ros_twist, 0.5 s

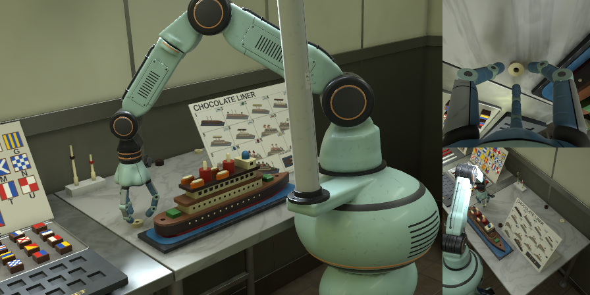R 382 374 856, 0 1 -100, -100 -1 0, 46, tips 0 -31 146, 27 15 146, -27 16 146. Base. Camera -777 988 1430, 75 -59 -30, -63 -77 -6

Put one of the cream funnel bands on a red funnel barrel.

twist: {linear: {x: 0.000, y: 0.000, z: -0.043}, angular: {x: 0.00, y: 0.00, z: 0.00}}
gripper: {position: 0.047}
thumb: {thumb_x: 0.000, thumb_y: 0.000, thumb_z: 0.000}
index: {index_x: 0.000, index_y: 0.000, index_z: 0.000}
middle: {middle_x: 0.000, middle_y: 0.000, middle_z: 0.000}
cmd_vel: {linear: {x: 0.000, y: 0.000}, angular: {z: 0.000}}
